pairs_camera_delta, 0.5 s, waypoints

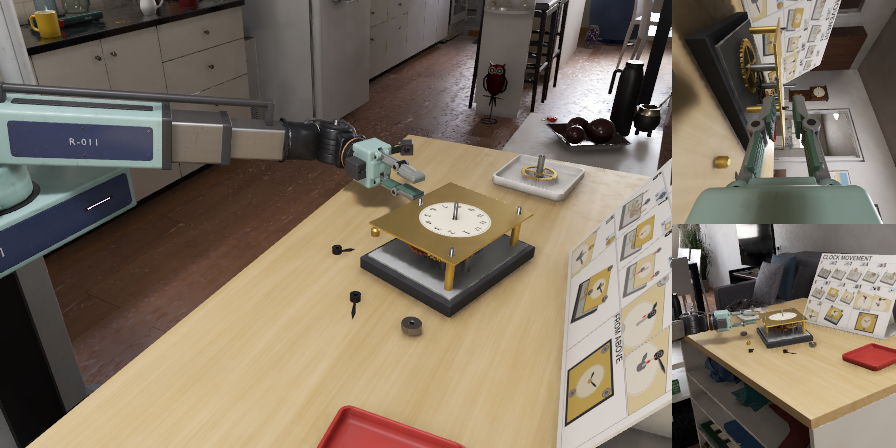R 126 -64 921, 57 41 -71, -2 -86 -50, 20. Base. Camera 489, -1 -87 -50

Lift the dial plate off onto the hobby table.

position x=+26 y=+23 z=-28 rotation rx=-0.4 ry=-0.3 rz=-0.2 | base forward=+0 left=+0 turn_left=+0.0
